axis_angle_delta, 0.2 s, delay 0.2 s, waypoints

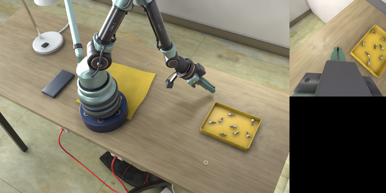R 398 -43 39, 59 -6 -80, -10 -99 0, 4. Camera 76 -762 980, 7 63 -78, 97 -24 -11

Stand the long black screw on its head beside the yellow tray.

position: 0.6 -0.1 -0.7; rotation: -0.11 -0.99 -0.01 6.7; gripper: 0.0
